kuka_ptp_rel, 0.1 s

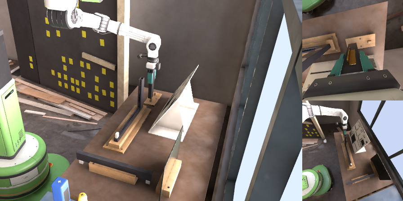R joints -82 72 101 82 -73 -77 10, 733 287 165, 0 0 -100, 24 97 0, 44. Torso joints 537. Base. Camera 821 -1299 970, -4 86 -51, 99 8 6

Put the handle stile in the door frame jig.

PTP_REL {A1 -2.34, A2 0.70, A3 0.52, A4 4.95, A5 0.29, A6 -0.80, A7 -2.52}
GRIP(27.6)
